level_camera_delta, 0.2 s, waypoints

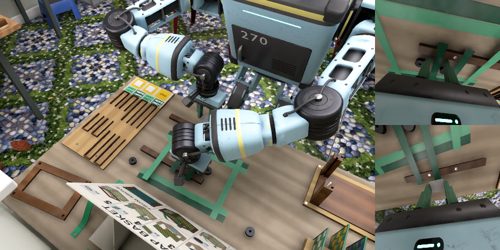R 61 687 596, 1 100 0, -84 1 54, 31. L 20 740 427, 12 97 19, -84 0 54, 30. Base. Camera 758, 0 78 63, 100 0 0

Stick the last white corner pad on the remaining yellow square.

R460505542500500500497 L502484499 B500500500
